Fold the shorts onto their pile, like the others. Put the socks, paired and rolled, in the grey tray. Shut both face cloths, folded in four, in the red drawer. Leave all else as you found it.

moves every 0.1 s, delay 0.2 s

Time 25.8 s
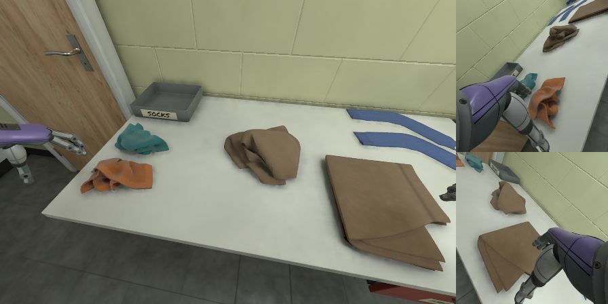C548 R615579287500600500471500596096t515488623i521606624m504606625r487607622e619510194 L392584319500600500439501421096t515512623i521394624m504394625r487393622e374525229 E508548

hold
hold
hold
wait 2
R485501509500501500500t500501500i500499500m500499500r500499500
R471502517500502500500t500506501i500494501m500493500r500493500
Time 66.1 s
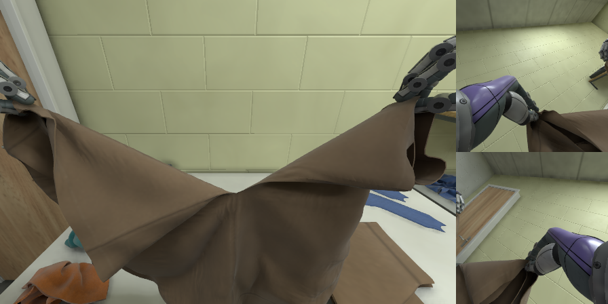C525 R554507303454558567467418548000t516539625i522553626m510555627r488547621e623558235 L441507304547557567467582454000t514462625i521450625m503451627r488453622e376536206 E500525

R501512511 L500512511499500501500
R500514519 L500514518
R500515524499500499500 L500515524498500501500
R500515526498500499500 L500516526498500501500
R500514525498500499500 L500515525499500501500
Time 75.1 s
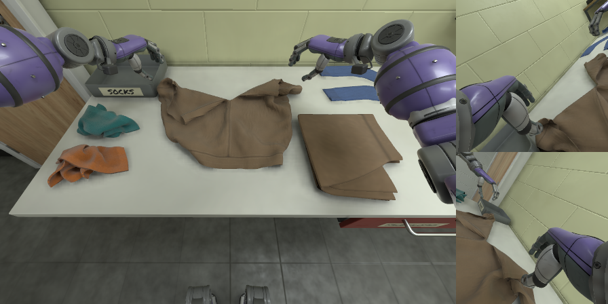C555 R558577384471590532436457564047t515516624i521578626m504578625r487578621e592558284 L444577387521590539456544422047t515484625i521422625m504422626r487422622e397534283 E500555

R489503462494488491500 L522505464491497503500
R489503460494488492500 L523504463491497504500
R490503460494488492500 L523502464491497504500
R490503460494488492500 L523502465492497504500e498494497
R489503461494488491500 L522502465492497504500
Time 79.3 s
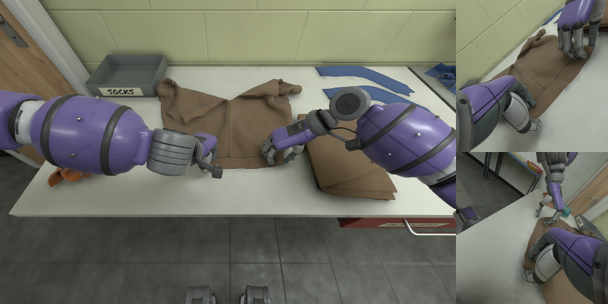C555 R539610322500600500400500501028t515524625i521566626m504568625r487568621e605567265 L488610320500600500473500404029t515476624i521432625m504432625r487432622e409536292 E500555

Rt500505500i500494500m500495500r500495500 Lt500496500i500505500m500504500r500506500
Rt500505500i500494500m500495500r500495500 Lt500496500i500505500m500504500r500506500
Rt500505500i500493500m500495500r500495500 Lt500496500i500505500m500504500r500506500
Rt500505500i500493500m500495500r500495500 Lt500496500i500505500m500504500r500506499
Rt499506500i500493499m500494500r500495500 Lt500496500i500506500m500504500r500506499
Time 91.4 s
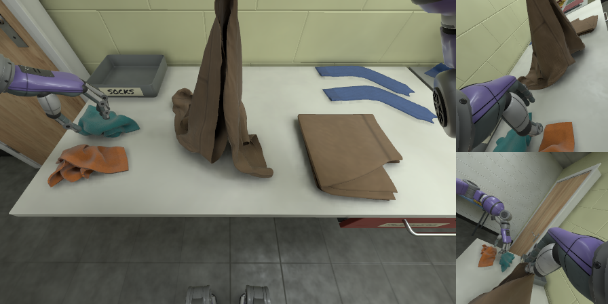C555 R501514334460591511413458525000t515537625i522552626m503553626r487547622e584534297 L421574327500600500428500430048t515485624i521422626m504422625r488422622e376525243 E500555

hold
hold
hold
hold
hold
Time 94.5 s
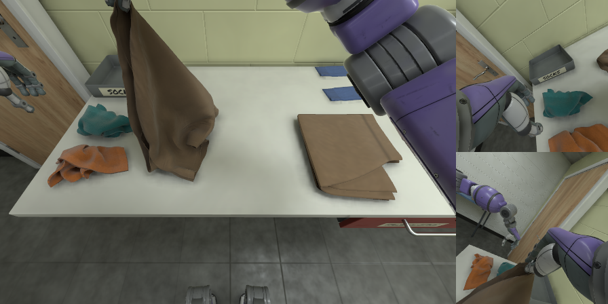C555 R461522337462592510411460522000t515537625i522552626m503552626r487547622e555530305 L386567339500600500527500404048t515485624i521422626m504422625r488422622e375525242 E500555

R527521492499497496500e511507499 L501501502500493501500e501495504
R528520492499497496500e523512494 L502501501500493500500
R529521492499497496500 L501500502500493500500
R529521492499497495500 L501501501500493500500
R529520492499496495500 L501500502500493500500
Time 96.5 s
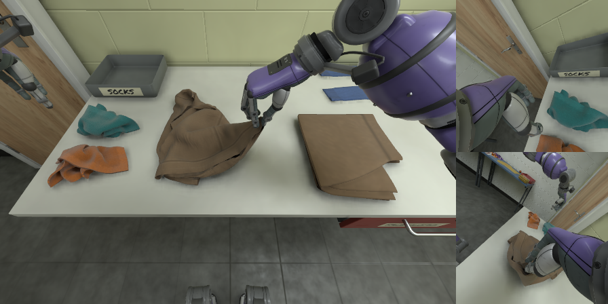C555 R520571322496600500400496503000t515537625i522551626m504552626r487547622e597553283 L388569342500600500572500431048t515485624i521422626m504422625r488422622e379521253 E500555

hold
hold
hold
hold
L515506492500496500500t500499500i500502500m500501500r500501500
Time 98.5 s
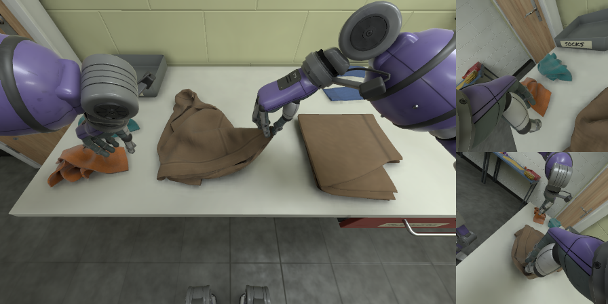C555 R525577321500600500400500501000t515537625i522551626m504552626r487547622e601554279 L438588316500600501597500475033t515477624i521430625m504429626r488428622e394522280 E500555

L516519495500498499500
L515520495
L516519495500498500500
L515519495
L510518497
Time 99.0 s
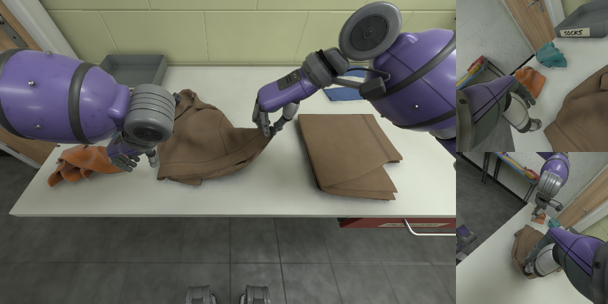C555 R525577321500600500400500501000t515537625i522551626m504552626r487547622e601554279 L448598312500600500598500480033t515477625i521430625m504429626r488428622e405524290 E500555

L503516499
L500514500e503505502
L499514500
L500511500
L500508500
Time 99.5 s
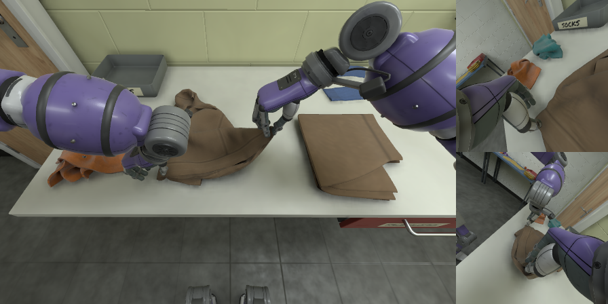C555 R525576321500600500400500501000t515537625i522551626m504552626r487547622e601554279 L451607311500600500598500481033t515477625i521430625m504429626r488428622e410529293 E500555

L500507500
L500506500
hold
L500502500
hold
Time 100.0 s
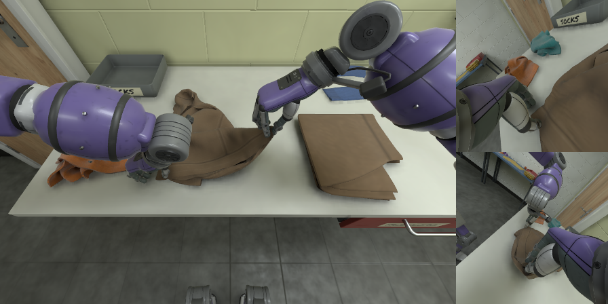C555 R525576321500600500400500501000t515537625i522551626m504552626r487547622e601554279 L451610311500600500598500481032t515477625i521430625m504429626r488428622e410532294 E500555

hold
Lt500498500m500502500r500502500
L500502500t500494500i500504501m500506500r500505500
L501502499r500505500
Lt500495500i500505500m500506500r500505500
L501502500t500495500i500507500m500506500r500505500
L501502500t500495500i500507500m500506500r500505500
L501502499t500495500i500506500m500506500r500505500
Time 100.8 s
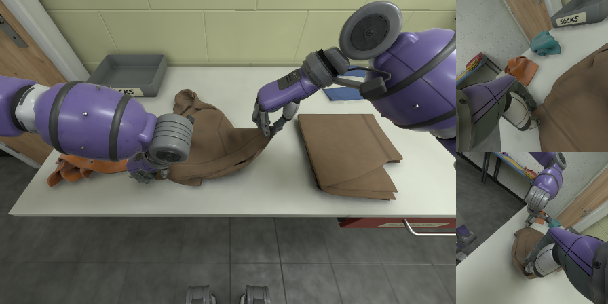C555 R525576321500600500400500501000t515537625i522551626m504552626r487547622e601554279 L451610311500600500598500481021t515472625i521435626m504436626r488434622e411532294 E500555

Lt501494500i500507500m500506500r500505500
L501502499t501494499i500508499m500506499r500505500
Lt500493499i500508499m500506499r500505500
L500502500t500493499i500509498m500506499r500505500
Lm500505500r500505500
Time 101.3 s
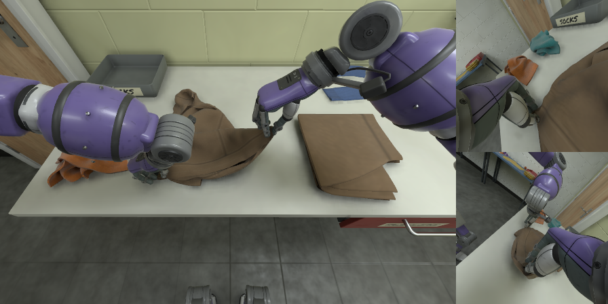C555 R525576321500600500400500501000t515537625i522551626m504552626r487547622e601554279 L452610311500600500598500481007t515467625i521444626m504445625r488442622e411532294 E500555

Lt500494500i500506499m500505500r500506500
Lt500497499i500503499m500501499r500506500
Lt502481493i499510496m500505497r500505500
Lt504466484i498519491m501510494
L500500500t506457476i497525487m501513493
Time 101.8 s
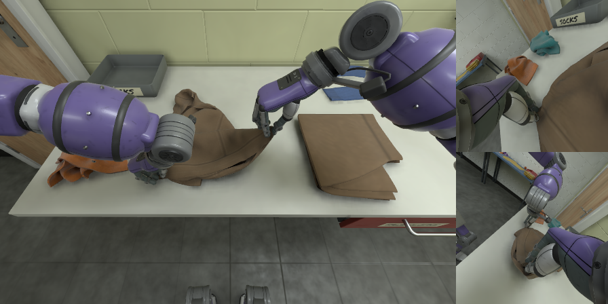C555 R525576321500600500400500501000t515537625i522551626m504552626r487547622e601554279 L452610311500600500598500481000t515464625i521449626m504449626r487451622e412532295 E500555

L500495499t506458477
L500489500
L499485500
R501499500 L499482500m500513493
R503496501 L499477503500502500500e497484498
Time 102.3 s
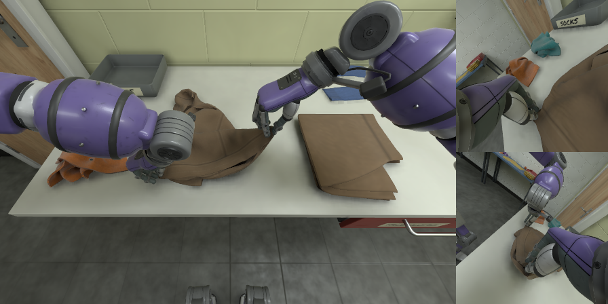C555 R525576321500600500400500501000t515537625i522551626m504552626r487547622e601554279 L452607311500600500598500481000t514460624i522450626m505451625r487453622e411531294 E500555

R505493502 L499471506500505500500e496478497
R506491503 L499468507500506500500e496475496
R506491503 L498468506499506500500e497472495
R506491503 L498468507499506500500e496472494
R506492503 L498468507500506500500e497470492
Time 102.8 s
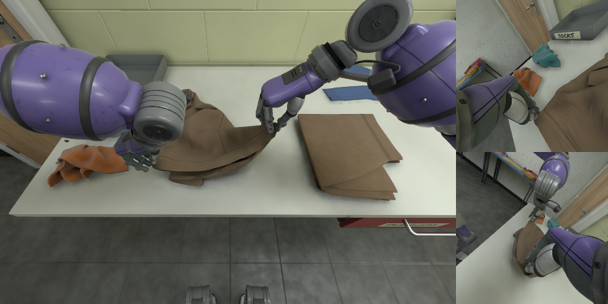C555 R527574322500600500400500501000t515537625i522551626m504552626r487547622e602553279 L452593314500600500597500475000t514460624i522450625m506450625r487453622e409522293 E500555

R505492503 L498469507500506500500e497470491
R505491503 L498470506500505501500e496475491
R503493502 L499480504
L499494501500501500500
hold
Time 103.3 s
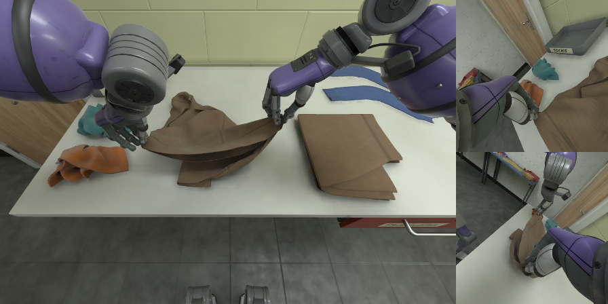C555 R530569324500600500400500501000t515537625i522551626m504552626r487547622e602550279 L451577317500600500594500465000t514460624i522450625m506450625r487453622e407507289 E500555

hold
hold
hold
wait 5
R502493502500502502500 L501491506501504501500
R503486503500504504500 L502482512501507503500
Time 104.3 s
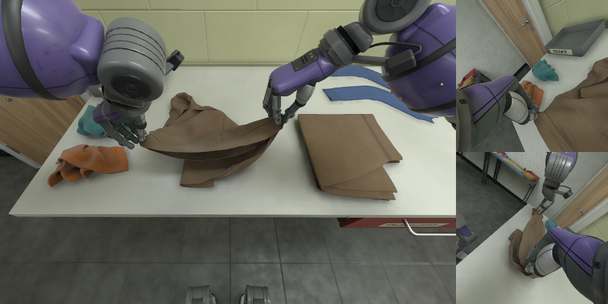C555 R530569324500600500400500501000t515537625i522551626m504552626r487547622e602550279 L451577317500600500594500465000t514460624i522450625m506450625r487453622e407506288 E500555

R503483504501505504500 L502478514502508503500
R503484504501505504500 L501478513502508503500
R503483504501505505500 L501477513502508503500
R503483504501505505500 L501479513502508503500
R504483505501505505500 L502478514502509503500e501487495
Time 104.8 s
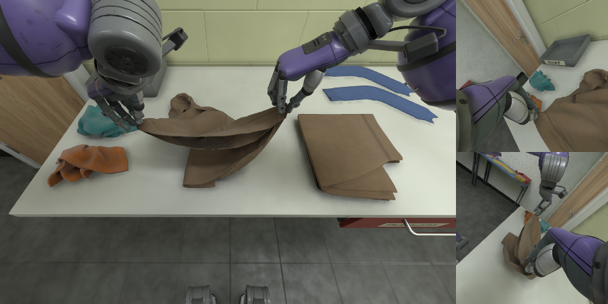C555 R531562325493600501401493508000t515537625i522551626m504552626r487547622e604549279 L451567323496600503588505453000t514460624i522451625m506450625r487453622e407502287 E500555

R503483504500505505500 L502478514502509503500e501487495
R503483504500505505500 L501478514502508503500e500489495
R503484504501505505500 L501478514502508503500
R504484504501506505500 L502478513502509503500
R503484503501505505500 L502478513503509502500
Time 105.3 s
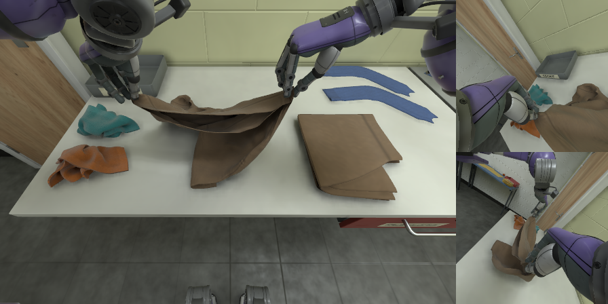C555 R533553328484599503403483517000t515537625i522551626m503552626r487547622e606547277 L452556331491599507580511441000t514460624i522451625m506450625r487453622e408497285 E500555

R503484503501505505500 L501479513502508502500
R503483504501505505500 L501479513502508503500
R502481503501505505500 L502478514503509503500
R501478501502505505500e504492498 L503477515503510502500e499491494
R500477499502505505500e504491498 L502476515503510501500
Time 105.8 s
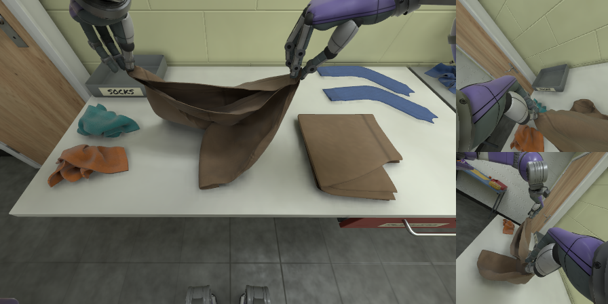C555 R534544330475597507407474526000t515537625i522551626m503552626r487547622e607545276 L453544338488598513568518429000t514460624i522451625m506450625r487453622e408493283 E500555

R499477499502505504500e503492499 L502477515503510502500
R499477500502505504500 L502477515504510502500
R500476500502505505500 L503477516504510501500e497501498
R500477499502505505500 L502477515503510501500e497506501
R500477499502505505500 L502477515503510502500t507464479e497509503
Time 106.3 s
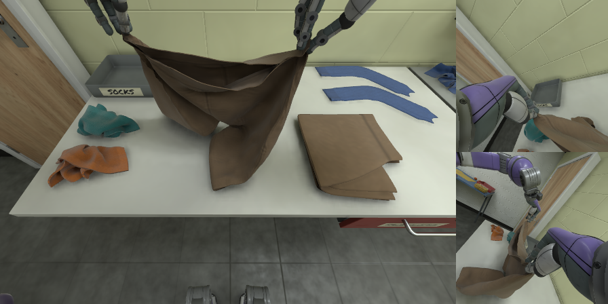C555 R534532330468594513412465533000t515537625i522552626m503552626r487547622e609541275 L454532347487597520553524419000t513457623i521453625m506449626r487453622e407489280 E500555

R500477500502505505500 L502476516503510502500e498507503
R500477500502505505500 L502477515503510501500e498504501
R500476500502505505500 L503476515504510501500e499504502
R500478500502505504500 L502477515504510502500e500505503
R500477500502505504500 L502477516503510502500e501502502
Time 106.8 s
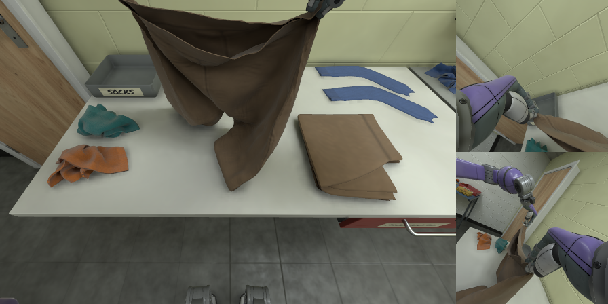C555 R533519330461590520419456540000t515537625i522552626m503552626r487547622e610538275 L455519356489596527537529412000t513457623i521453625m506449626r487453622e406492281 E500555

R500477499502505505500 L502477515503510502500
R499479497503504505500 L504479513504509501500
R498483496503504504500 L505483511504509500500
R497483495503504504500 L505483510504509500500
R497483495503503504500 L504483510504508500500
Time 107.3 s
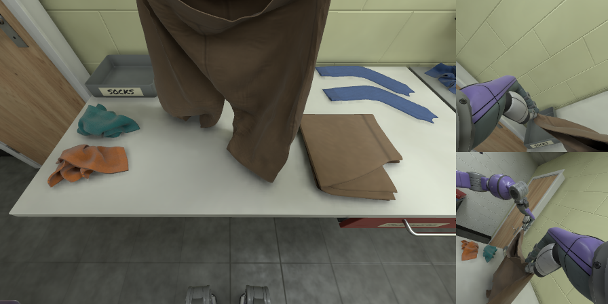C555 R533507330456586527427448544000t515537625i522552626m503552626r487547622e610534276 L457507364492593535520536409000t513457623i521452625m506449626r487453622e407493282 E500555

R497484495503503504500 L504484510504508500500
R497484495503503504500 L505484510504508500500
R497484495503503504500 L505483510504509500500
R497484495503503504500 L504484510503509500500
R497484495503503505500 L504484510503508500500
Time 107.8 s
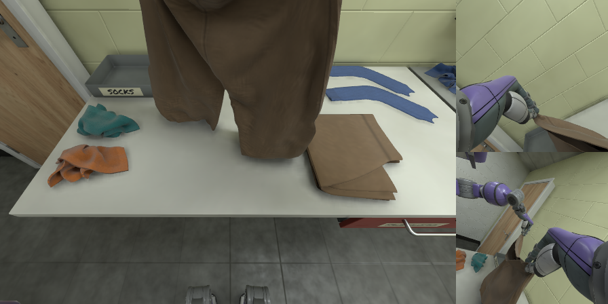C555 R531498328452581534434441546000t515537625i522552626m503552626r487547622e610532276 L460498369498591542506542409000t513457623i521453625m506449626r487453622e408493282 E500555

R497483495503504505500 L504483510504508500500
R497484495503504504500 L505483510504508500500e504497501
R497484494503503504500 L504483510504508500500e505496501
R497484495503503504500 L504483510504508500500
R497484495503503504500 L504485510503508500500
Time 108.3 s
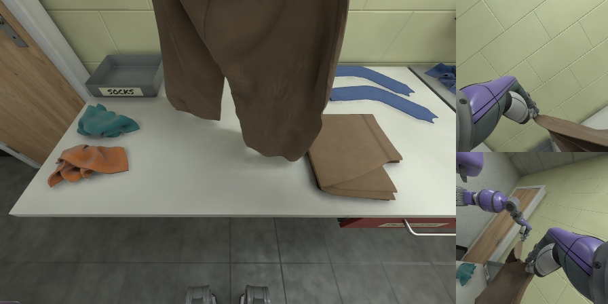C555 R529490325448575542442433546000t515537625i522552626m503552626r487547622e610529276 L463489375504588547492547412000t513457623i521453625m506449626r487453622e410492283 E500555

R498490497e502495498 L503491506502505500500
L501497502
hold
hold
hold
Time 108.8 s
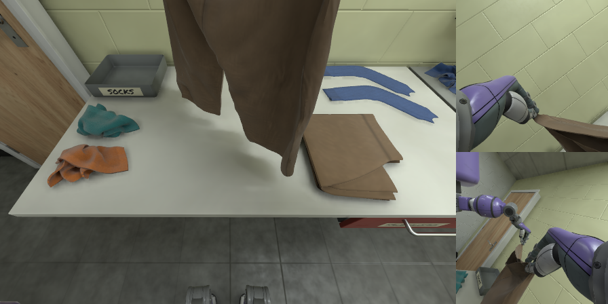C555 R528484324446571546446429546000t515537625i522552626m503552626r487547622e610526276 L464484379509587549484550415000t513456623i521453625m506449626r487453622e412491285 E500555

E500488
E500462
E500431
E500409
E500407
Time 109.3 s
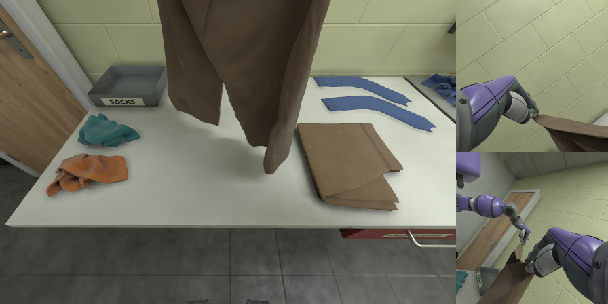C550 R528486323446571546446429546000t515537625i522552626m503552626r487547622e610528275 L464486377509587549484550415000t513456623i521453625m506449626r487453622e412493284 E500550

E500426
hold
hold
hold
hold
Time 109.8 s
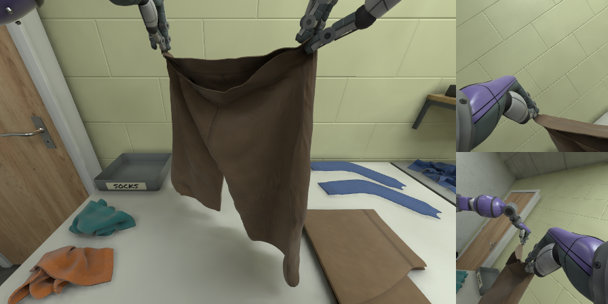C528 R528493319446571546446429546000t515537625i522552626m503552626r487547622e610535271 L464493373509587549485550415000t513456623i521453625m506449626r487453622e412500280 E500528

hold
hold
hold
hold
hold
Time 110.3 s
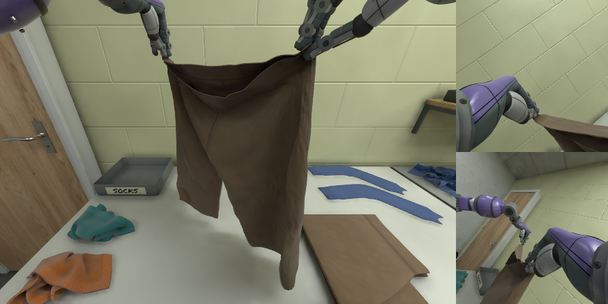C527 R528494319446571546446429546000t515537625i522552626m503552626r487547622e610536271 L464493373509587549485550415000t513456623i521453625m506449626r487453622e412501279 E500527

hold
hold
hold
hold
hold
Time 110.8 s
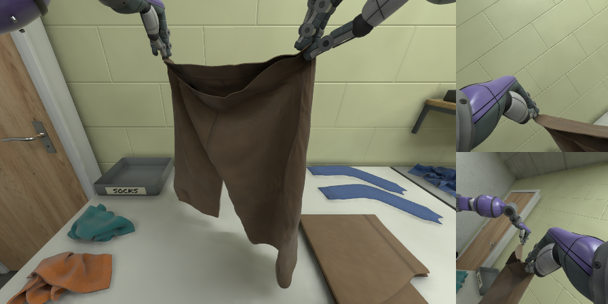C527 R528494319446571546446429546000t515537625i522552626m503552626r487547622e610536271 L464493373509587549485550415000t513456623i521453625m506449626r487453622e412501279 E500527

hold
hold
hold
hold
hold
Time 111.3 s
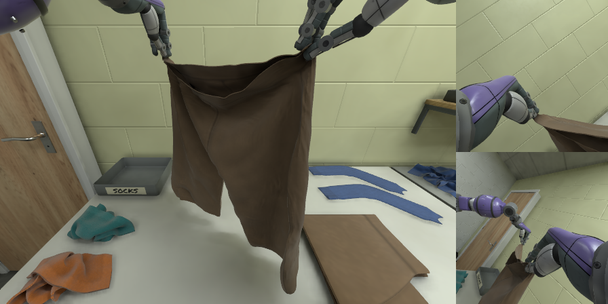C527 R528494319446571546446429546000t515537625i522552626m503552626r487547622e610536271 L464493373509587549485550415000t513456623i521453625m506449626r487453622e412501279 E500527

hold
hold
hold
hold
hold
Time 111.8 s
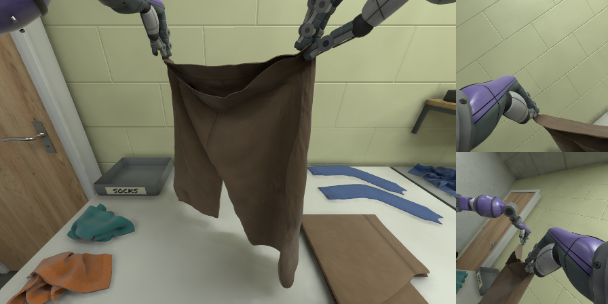C527 R528494319446571546446429546000t515537625i522552626m503552626r487547622e610536271 L464493373509587549485550415000t513456623i521453625m506449626r487453622e412501279 E500527

hold
hold
hold
hold
hold
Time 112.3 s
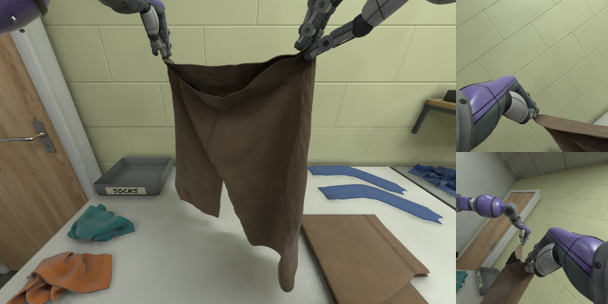C527 R528494319446571546446429546000t515537625i522552626m503552626r487547622e610536271 L464493373509587549485550415000t513456623i521453625m506449626r487453622e412501279 E500527

hold
hold
hold
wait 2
R497499494501500501500 L507499503501504500500
R493499489 L514499507502506500500
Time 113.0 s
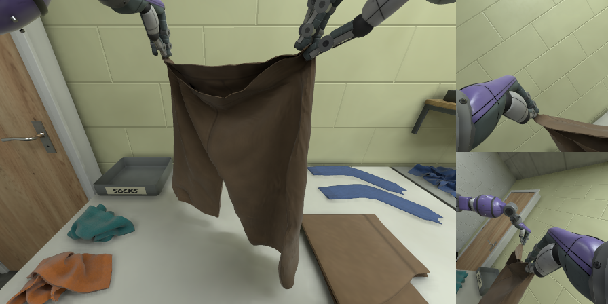C527 R528494319446571546446429546000t515537625i522552626m503552626r487547622e610536271 L464493373509587549485550415000t513456623i521453625m506449626r487453622e412501279 E500527

R492500487501499501500 L518500509501507500500
R492500487 L518500509501507499500
R492500487501499501500 L517500509502507499500
R492500487501499501500 L517500508502507499500
R492500488501499501500 L517500508501507500500
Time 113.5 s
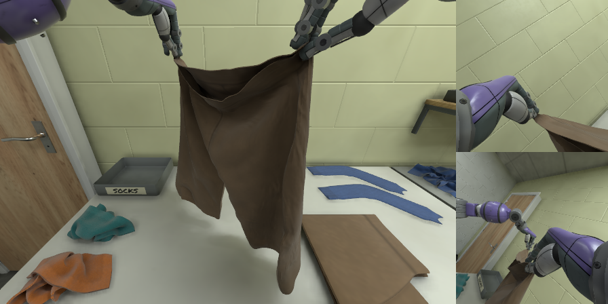C527 R524494314445569546447428544000t515537625i522552626m503552626r487547622e611535270 L471493377514586550477552417000t513456623i521453625m506449626r487453622e416502283 E500527

R492499488501499502500 L517499509502507500500
R492499487 L517500509502507499500
R491500487501499501500 L518501508502507499500
R491500490501498501500 L520499505501506500500
R491500492 L522500503501506500500e514497505
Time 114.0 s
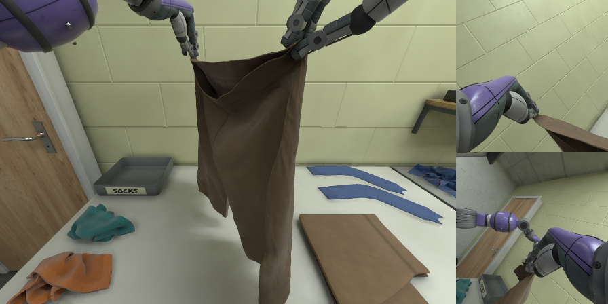C527 R520493307442567546448426542000t515537625i522552626m503552626r487547622e611535270 L480493382521584550467554423000t513456623i521453625m506449626r487453622e423503287 E500527

R491499493500498501500 L523500501501505499500
R490500493 L523500500501505499500
R490500493501499501500 L523500501501505499500
R491500493501499501500 L523500501501504500500
R491500493501498501500 L524499501501504500500
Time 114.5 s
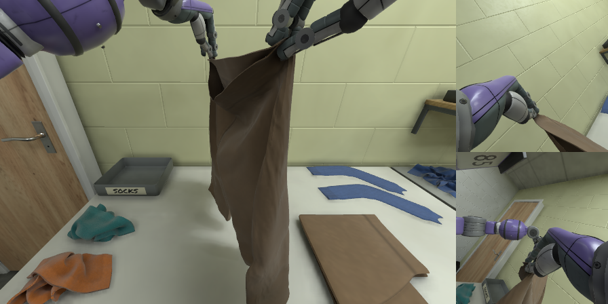C527 R515494303440566545448425540000t515537625i522552626m503552626r487547622e609534273 L492494383527583548459556427000t513456623i521453625m506448627r487453622e430504290 E500527

R491499493 L524499500501505499500
R490499494500498500500 L523500501501505499500
R490500494 L521500501501504499500
R495500496500499501500 L513500500501503500500
hold
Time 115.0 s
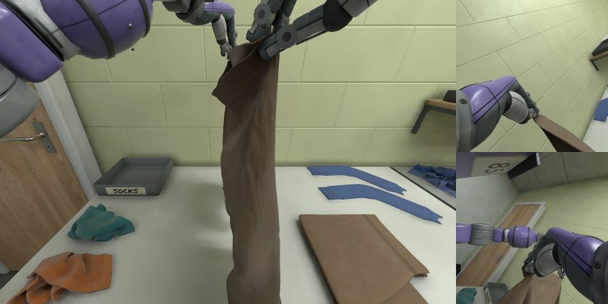C527 R509494300438565545447424538000t515537625i522552626m503552626r487547622e606533275 L505494384532582547454557432000t513456623i521453625m506448627r487453622e439504293 E500527

hold
hold
hold
E500513
E500538
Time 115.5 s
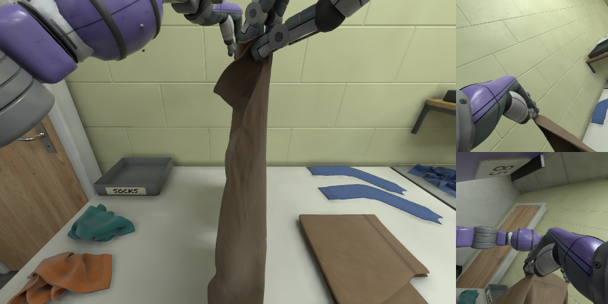C527 R508494299437564544448423537000t515537625i522552626m503552626r487547622e606533276 L508494383533582547452557434000t513456623i521453625m506448627r487453622e441505294 E500527

E500562
E500571
E500556
hold
hold
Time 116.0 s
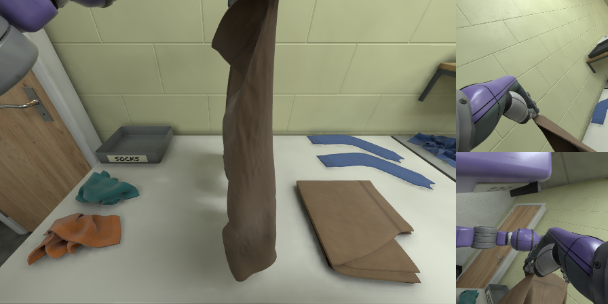C538 R508489300437564544448423538000t515537625i522552626m503552626r487547622e606529277 L509490385533582547452557434000t513456623i521453625m506448627r487453622e441500295 E500539

hold
hold
hold
hold
hold
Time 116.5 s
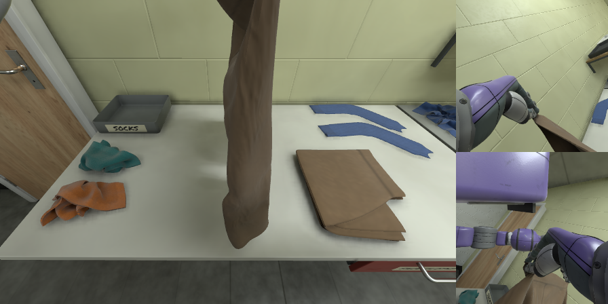C545 R508487301437564544448423538000t515537625i522552626m503552626r487547622e606527278 L509487386533582547452557434000t513456623i521453625m506448627r487453622e441498296 E500545

hold
hold
hold
hold
hold
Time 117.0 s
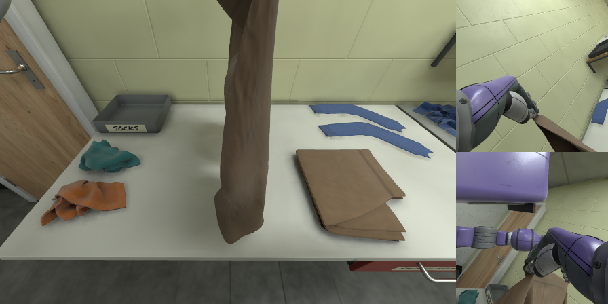C545 R508487301437564544448423538000t515537625i522552626m503552626r487547622e606527278 L509487386533582547452557434000t513456623i521453625m506448627r487453622e441498296 E500545

hold
hold
hold
hold
hold
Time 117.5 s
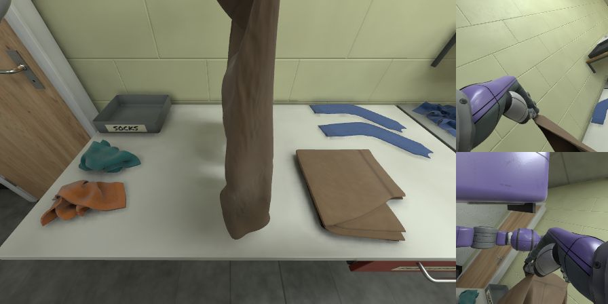C545 R508487301437564544448423538000t515537625i522552626m503552626r487547622e606527278 L509487386533582547452557434000t513456623i521453625m506448627r487453622e441498296 E500545

hold
hold
B500498500
B499494500
B498489500
